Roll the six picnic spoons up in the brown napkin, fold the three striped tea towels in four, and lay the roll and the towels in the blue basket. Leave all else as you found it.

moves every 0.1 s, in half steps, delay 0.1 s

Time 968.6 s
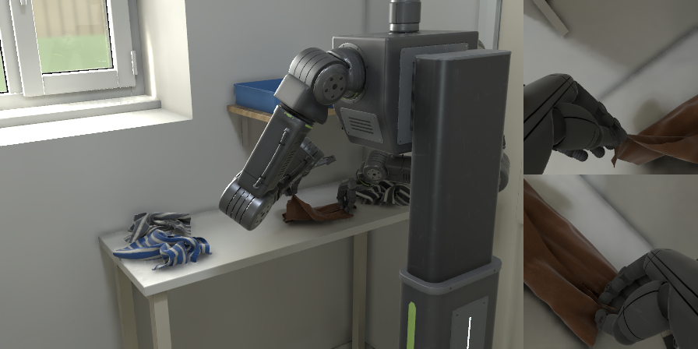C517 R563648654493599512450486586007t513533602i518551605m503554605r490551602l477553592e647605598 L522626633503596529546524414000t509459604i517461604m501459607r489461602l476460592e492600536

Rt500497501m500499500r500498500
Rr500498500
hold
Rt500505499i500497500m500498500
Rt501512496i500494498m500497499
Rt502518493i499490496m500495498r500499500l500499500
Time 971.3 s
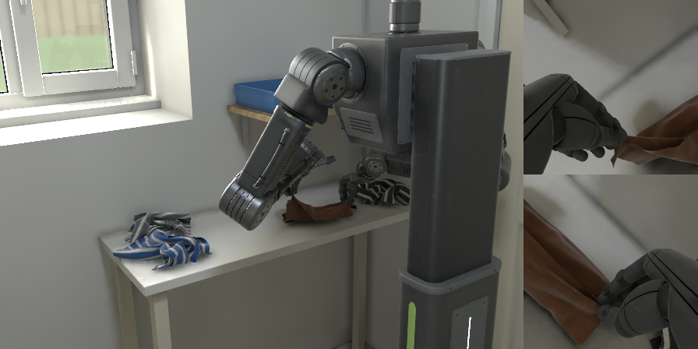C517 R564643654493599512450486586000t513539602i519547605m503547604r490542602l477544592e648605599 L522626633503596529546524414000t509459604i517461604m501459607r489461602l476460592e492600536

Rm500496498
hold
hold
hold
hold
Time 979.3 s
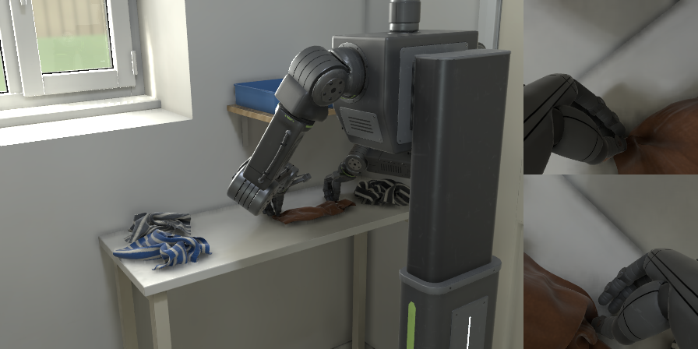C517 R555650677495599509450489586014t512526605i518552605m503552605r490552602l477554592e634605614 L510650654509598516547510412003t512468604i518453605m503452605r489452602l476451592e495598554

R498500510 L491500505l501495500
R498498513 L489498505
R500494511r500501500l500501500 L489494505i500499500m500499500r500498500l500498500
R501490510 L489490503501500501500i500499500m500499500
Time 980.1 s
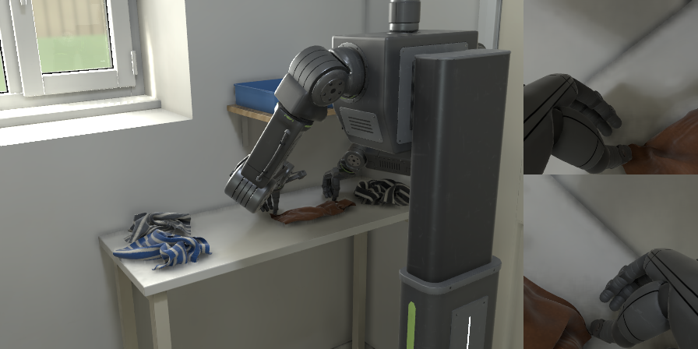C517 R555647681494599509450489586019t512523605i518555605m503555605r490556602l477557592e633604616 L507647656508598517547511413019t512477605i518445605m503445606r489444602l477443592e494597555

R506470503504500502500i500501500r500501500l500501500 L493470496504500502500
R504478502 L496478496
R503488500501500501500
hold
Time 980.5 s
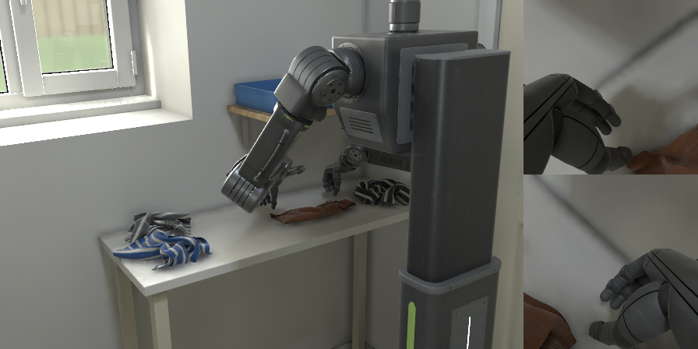C517 R555643682493599511450487586022t512522605i518556605m503557605r489557602l477558592e635603618 L505643656508598519547513413022t512478605i518443605m503443606r489443602l477442592e492597554

hold
hold
R512482492504500502500t500498500i500502500m500502500r500502500l500502500 L498482486503500506500t500502500i500498500m500498500r500498500l500498500
R522466485508500503500 L495464472504500510500l500497500e479494478
R529454478510500505500t500497500i500504500m500504500r500504500l500504500 L495452460507500513500t500504500i500497500m500497500r500497500l500496500
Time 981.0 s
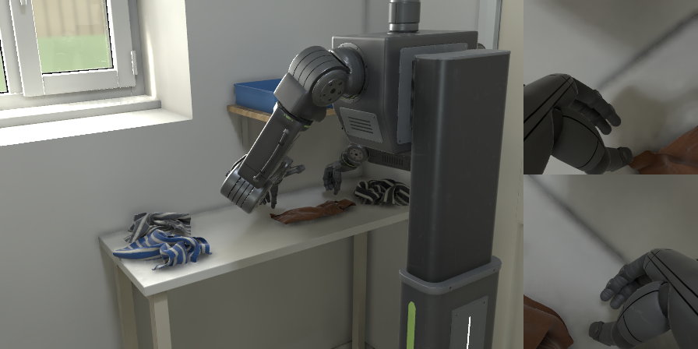C517 R556641681492599513451485586024t512521605i518557605m503558605r489558602l477559592e636603618 L505641655506598520547515413024t512479605i518442605m503442606r489442602l477441592e492597553

R529454473511500506500 L500452456507500513500t500503500
R528458471510500505500 L510458455507500510500i500498500
R525464468510502505500 L518462455504500507500
R525468465508502503500 L525468454503500506500
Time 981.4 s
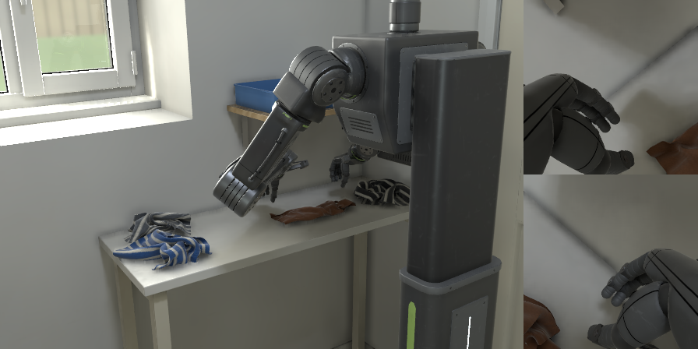C517 R561633677489598519451478584030t512519605i518561605m503561605r489561602l476562592e643602614 L505633648499597524546521414030t512482605i518440605m503440606r489439602l477437592e488596547

R524470461507504504500 L530468453501500504500
R524470461507504504500 L533470450501500504500
R524470461507504504500 L535470450501500504500
R524472461508502503500 L535472450503498506500e502504476
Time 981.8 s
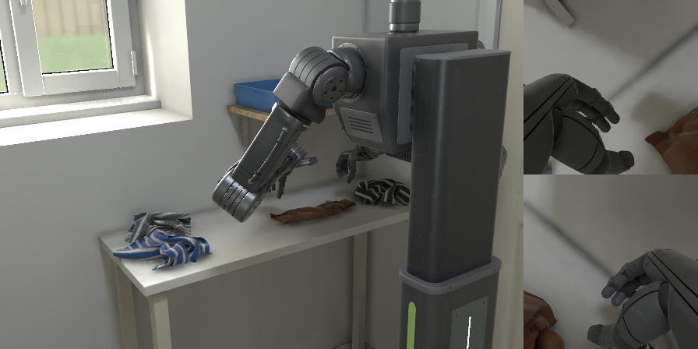C517 R565628671487596524454473584030t512519605i518561605m503561605r489561602l476563592e648602608 L510628640496597525545524414030t512482605i518439605m503440606r489439602l477437592e488597541

R522474462507502504500 L532474456
R516482474 L522482468
L512490483
hold
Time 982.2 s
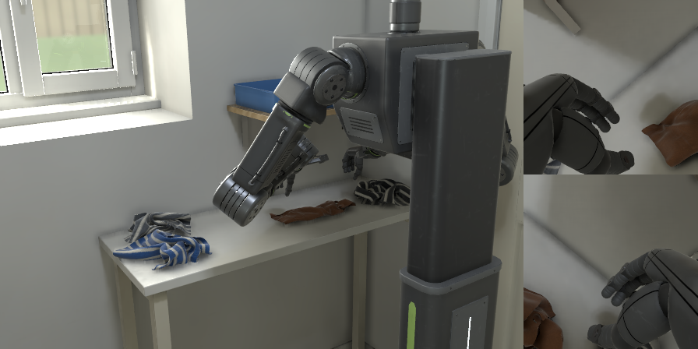C517 R569624666485595527455469584030t512519605i518561605m503561605r489561602l476563592e653602603 L515624633494596526545526415030t512482605i518439605m503440606r489439602l477437592e488598537

hold
hold
R500498497
B499506500
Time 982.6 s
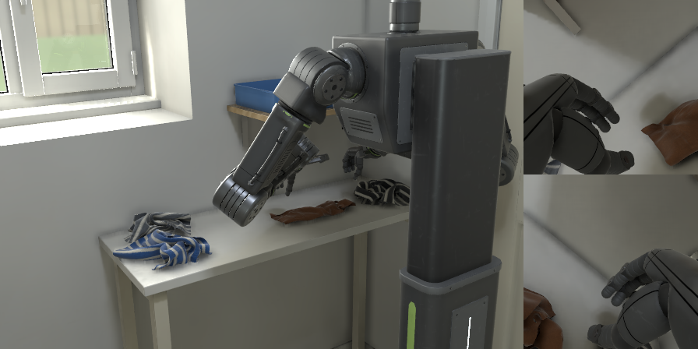C517 R569624666485595527455469584030t512519605i518561605m503561605r489561602l476563592e653601603 L515624633494596526545525415030t512482605i518439605m503440606r489439602l477437592e488598537

B498516500
R497498494501500499500 B497528500
B496539500
R493496493 B495549500
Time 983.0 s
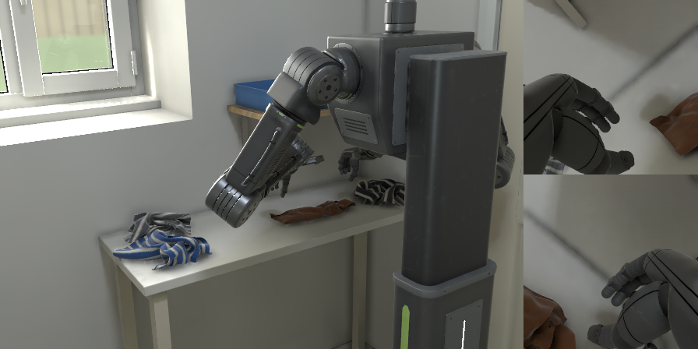C517 R563624661485595527455469584030t512519605i518561605m503561605r489561602l476563592e648602599 L510624628494597525545525414030t512482605i518439605m503440606r489439602l477437592e484598533

B495556500
B494561500
B493565500
B493567500
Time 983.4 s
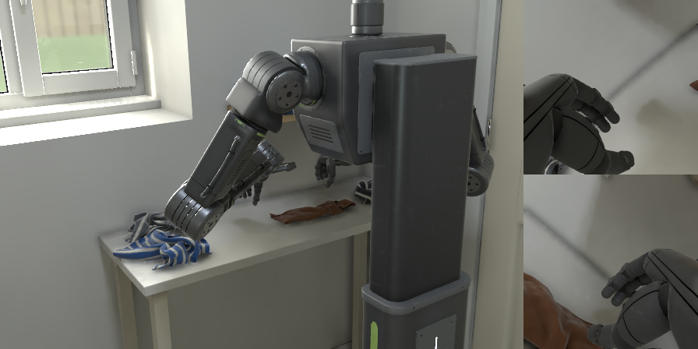C517 R543624646486595528455469584030t512519605i518561605m503561605r489561602l476563592e630602585 L490624613494597526545525415030t512482605i518439605m503440606r489439602l477437592e465598519

B493566500
B494562500
B494557500
B495550500
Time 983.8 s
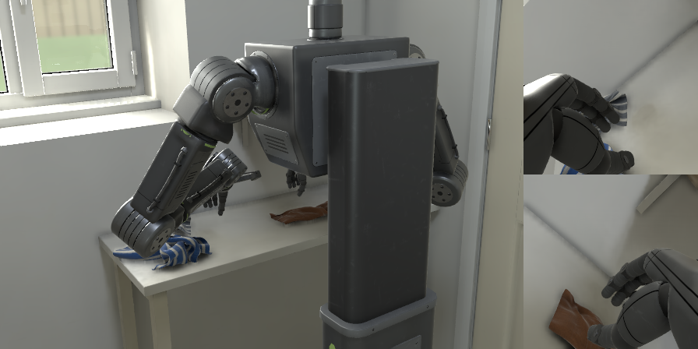C517 R521624629486595528455469584030t512519605i518561605m503561605r489561602l476563592e608602568 L467624596494596526545526415030t512482605i518439605m503440606r489439602l477437592e444598503

B495541500
L506498500 B497531501
B498520501
hold
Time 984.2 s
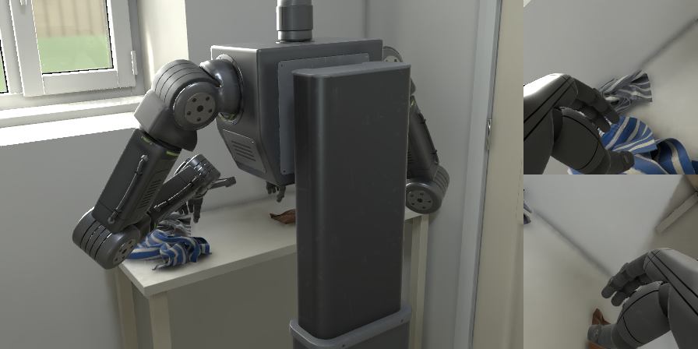C517 R508624619486595528455469584030t512519605i518561605m503561605r489561602l476563592e594602557 L454624586494596526545526415030t512482605i518439605m503440606r489439602l477437592e429598491

hold
hold
hold
hold
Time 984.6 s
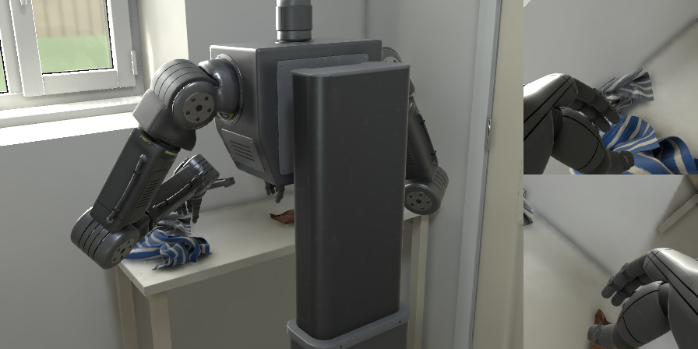C517 R508624619485595527455469584030t512519605i518561605m503561605r489561602l476563592e592601556 L455624586494597525545525415030t512482605i518439605m503440606r489439602l477437592e428598490

hold
R482490490496488498500 L482492484497506500500
R468482484492474500500 L467482471496514501500
R455476479489464500500 L454476461493518501500
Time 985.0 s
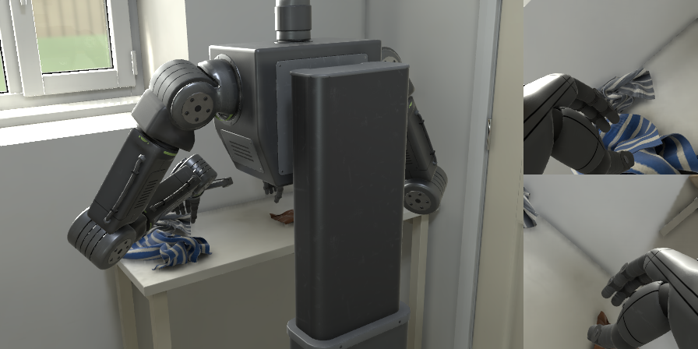C517 R506623618485595526452470582030t512519605i518561605m503561605r489561602l476563592e592601556 L453623584494597525544525414030t512482605i518439605m503440606r489439602l477437592e427597489

R453474476487460498500 L450474456493520501500
R451474475487460498500 L447474456493520501500
R451472475487460498500 L450474456493520501500
R453472476487460498500 L450474456493518501500
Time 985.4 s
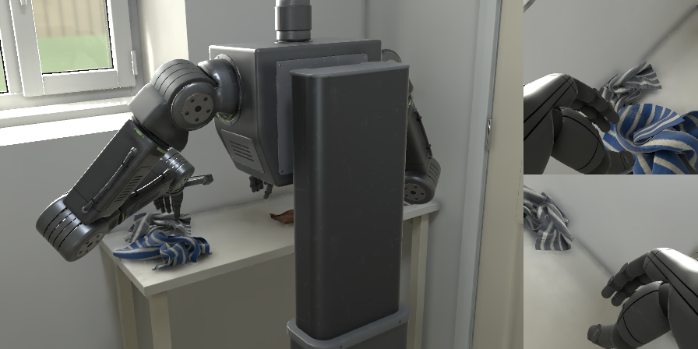C517 R498619614481597515434476571030t512519605i518561605m503561605r489561602l476563592e592599566 L444619577496598521533521408030t512482605i518439605m503440606r489439602l477437592e417589481

R453472476487460498500 L450476456493518501500
R451474477487460498500 L450476456493520501500
R450474476487460498500 L452476458493520501500
R450474476487460498500 L452474458493520501500
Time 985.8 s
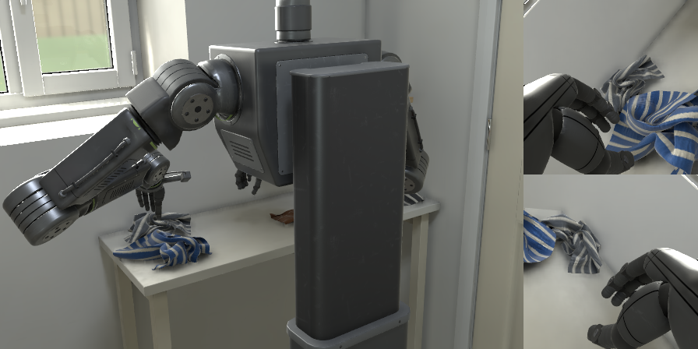C517 R489615609481598503419482555030t512519605i518561605m503561605r489561602l476563592e588596576 L436615570498598518522518404030t512482605i518439605m503440606r489439602l477437592e408578473

R454474477487462498500 L452476460493518501500
R468482484490474501500 L467482471
R483490491
L497496494499502501500
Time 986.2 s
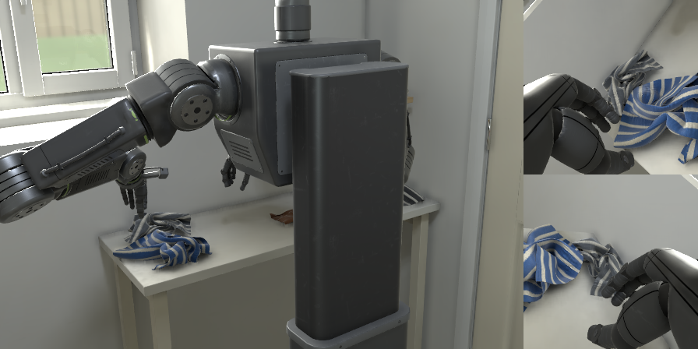C517 R482611606482598493409486539030t512519605i518561605m503561605r489561602l476563592e581593584 L428612563499599514513514402030t512482605i518439605m503440606r489439602l477437592e402565465

hold
R503498500500500500500
hold
hold
hold
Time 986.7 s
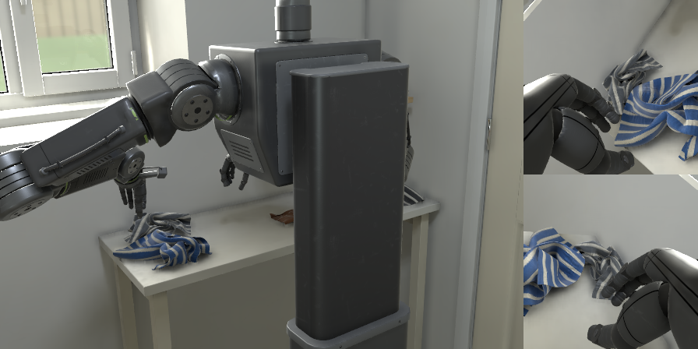C517 R481611606482598493409486539030t512519605i518561605m503561605r489561602l476563592e581593585 L428611563498599514512514402030t512482605i518439605m503440606r489439602l477437592e402564465

hold
R504500499 L504498499
L506498500
hold
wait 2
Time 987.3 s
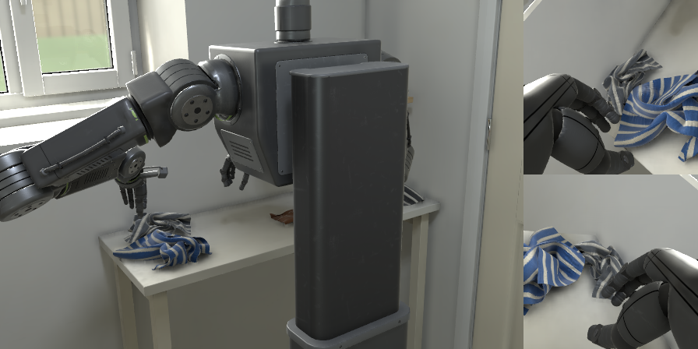C517 R482611606482598493409486539030t512519605i518561605m503561605r489561602l476563592e581593585 L428611563498599514512514402030t512482605i518439605m503440606r489439602l477437592e402564465

hold
R495514489507498513500
R489528477513496526500i500499500m500499500
R485538470517496536500
R485540467519496537500
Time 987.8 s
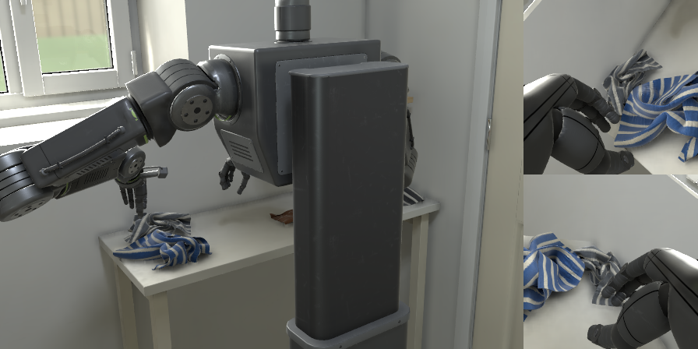C517 R480614604474596497410477537029t512519605i518560605m503561605r489561602l476563592e583595582 L428611563498599514512514402030t512482605i518439605m503440606r489439602l477437592e402564465

R484542468520496539500
R483544467520496539500r500499500
R481544468520496539500
R483544467520496539500
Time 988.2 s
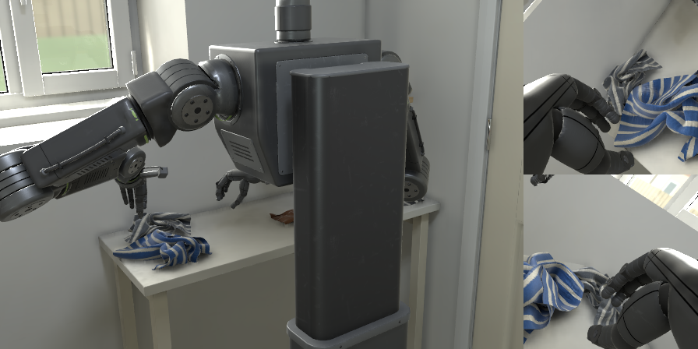C517 R476621599452588506417453530029t512518605i518560605m503560605r489561602l476563592e588599571 L428611563498599514512514402030t512482605i518439605m503440606r489439602l477437592e402564465

R484544468520494539500
R484544468520494539500l500499500
R482544473520496539500
R481544474519496537500
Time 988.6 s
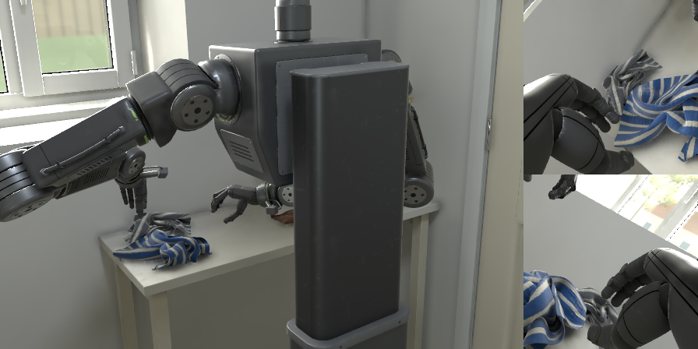C517 R472628594433573514430432521029t512518605i518560605m503560605r489560602l476562592e589600565 L428611563498599514512514402030t512482605i518439605m503440606r489439602l477437592e402564465

R479540478516496532500
R476536484511496523500
R476534492505498514500
R473530498
